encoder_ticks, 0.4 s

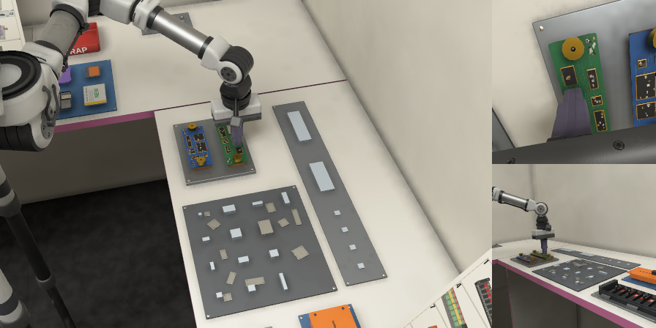R joints -67 101 107 112 86 70 52, 683 111 32, 0 0 -100, -100 8 0, 0. Torso joints 663. Base. Camera 389 -861 1018, 21 65 -73, 95 -31 0
1285,3198,3269,3322,3023,2844,2640,0,663,0,0,2048

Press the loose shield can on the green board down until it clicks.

1291,3185,3286,3316,3039,2834,2638,0,663,0,0,2048
